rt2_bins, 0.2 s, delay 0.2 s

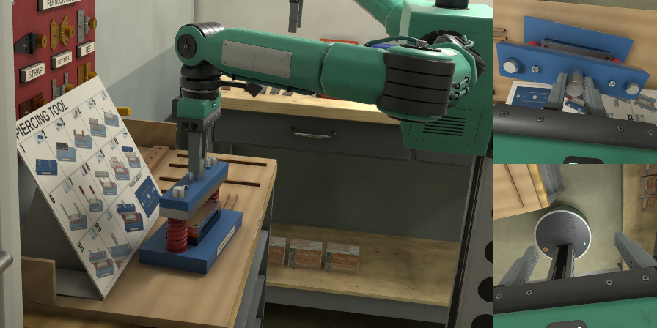R 409 -201 341, 0 0 -100, 0 -100 0, 110. L 502 487 172, 0 0 -100, 8 100 0, 24. Base. Camera 253 1670 566, 13 -94 -31, -99 -16 6

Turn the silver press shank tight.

0 128 128 128 128 128 128 0 128 129 128 129 129 147 207 128 128 128
